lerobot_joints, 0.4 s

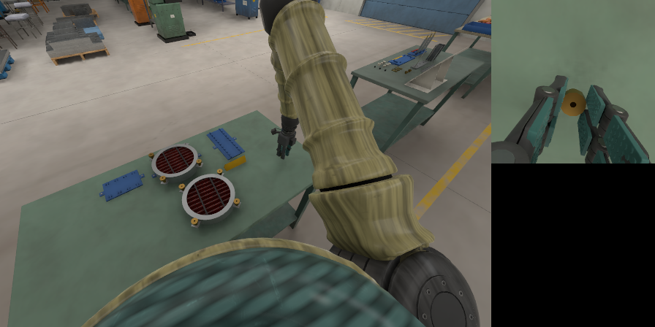R joints 120 8 -25 101 43 -26 100, 673 -509 56, 0 0 -100, 34 -94 0, 24. Torso joints 783. Base. Camera 122 -34 778, 60 -27 -76, -41 -91 0
{"j1.pos": 119.7, "j2.pos": 8.4, "j3.pos": -25.3, "j4.pos": 101.0, "j5.pos": 43.4, "j6.pos": -26.3, "j7.pos": 100.0, "grip.pos": 22, "t1.pos": 782.7, "forward.pos": 0.0, "left.pos": 0.0, "turn_left.pos": 0.0}

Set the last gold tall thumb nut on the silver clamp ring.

{"j1.pos": 123.3, "j2.pos": 1.7, "j3.pos": -25.7, "j4.pos": 101.1, "j5.pos": 41.6, "j6.pos": -31.6, "j7.pos": 102.6, "grip.pos": 0, "t1.pos": 782.6, "forward.pos": 0.0, "left.pos": 0.0, "turn_left.pos": 0.0}
